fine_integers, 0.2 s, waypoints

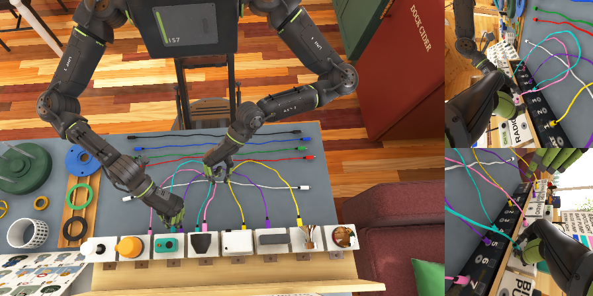R 605 -84 150, 67 -5 -74, 7 100 -1, 1, tips 13 36 124, 16 59 125, 7 45 63, -10 43 56, -22 42 51. L 484 60 171, 72 4 -70, -3 100 2, 12, tips 15 -28 124, 16 -66 125, 7 -43 74, -10 -40 66, -21 -39 59. Base. Camera 706 96 988, -37 -2 -93, 5 100 -4
60488,-8370,15016,785,24081,-414,111,1315,3584,12383,1603,5856,12500,679,4533,6272,-1007,4311,5622,-2188,4168,5107,48391,6043,17099,-308,23433,407,1205,1480,-2778,12394,1559,-6622,12537,669,-4343,7421,-1033,-4045,6558,-2147,-3903,5908,0,0,0

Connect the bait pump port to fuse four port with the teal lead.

60612,-8430,15017,789,24061,-420,0,1615,5784,11483,2003,3756,11600,678,4552,6249,-1017,4330,5604,-2098,4183,5178,48412,6021,17100,-301,23435,417,1248,1465,-2779,12394,1545,-6617,12536,666,-4349,7437,-1035,-4042,6562,-2117,-3908,5918,20,3,5
